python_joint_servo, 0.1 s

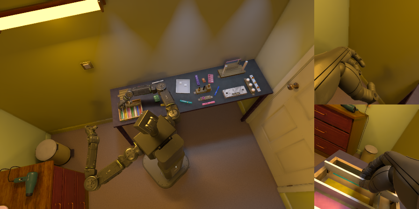R joints 77 29 -90 81 112 -43 -16, 538 21 52, -26 29 -92, 50 85 12, 0, tips 12 32 104, 20 44 105, 5 44 106, -9 36 47, -18 35 43. L joints 100 91 -95 132 52 -48 114, 501 303 222, 49 -59 -64, -77 -64 0, 24, tips 13 -14 91, 13 -65 92, 5 -36 62, -8 -34 55, -18 -33 50. Torso joints 624. Base. Camera -323 172 1586, 39 -25 -89, -66 -74 -8
right.servo_j([1.349, 0.500, -1.565, 1.420, 1.957, -0.745, -0.284])
right.gripper.move(0.000)
right.move_thumb(0.012, 0.032, 0.104)
right.move_index(0.020, 0.044, 0.105)
right.move_middle(0.005, 0.044, 0.106)
right.move_ring(-0.009, 0.036, 0.047)
right.move_little(-0.018, 0.035, 0.043)
left.servo_j([1.752, 1.589, -1.662, 2.299, 0.905, -0.841, 1.984])
left.gripper.move(0.024)
left.move_thumb(0.013, -0.014, 0.091)
left.move_index(0.013, -0.065, 0.092)
left.move_middle(0.005, -0.036, 0.062)
left.move_ring(-0.008, -0.034, 0.055)
left.move_little(-0.018, -0.033, 0.050)
torso.move(0.624)
base.move(0.000, 0.000, 0.000)

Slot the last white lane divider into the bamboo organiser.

right.servo_j([1.377, 0.460, -1.585, 1.377, 1.952, -0.798, -0.255])
right.move_thumb(0.014, 0.042, 0.101)
right.move_index(0.019, 0.041, 0.103)
right.move_middle(0.005, 0.040, 0.103)
right.move_ring(-0.009, 0.035, 0.047)
left.move_ring(-0.009, -0.034, 0.056)
